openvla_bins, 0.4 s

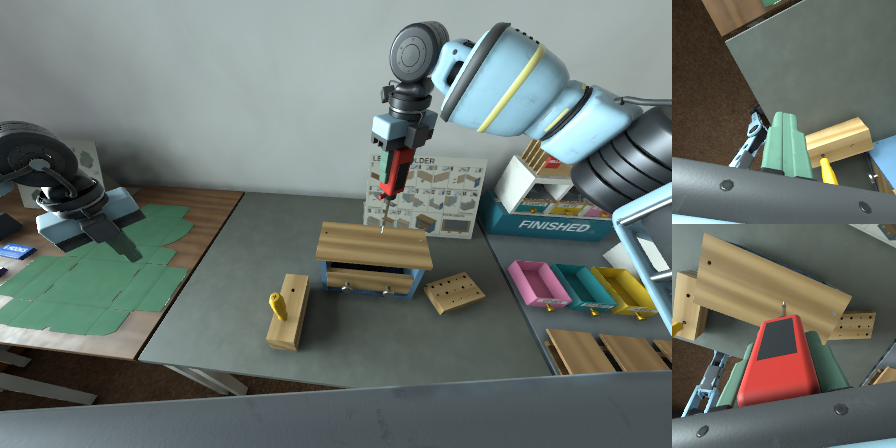R 125 -108 480, 0 71 70, 88 -34 34, 42. L -395 59 436, 0 72 70, 69 -51 52, 0. Base. Head -3 45. Camera 1423, 0 -71 -70

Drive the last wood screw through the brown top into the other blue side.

65 122 137 128 138 137 74 128 128 128 128 128 128 0 128 128 128 128 128
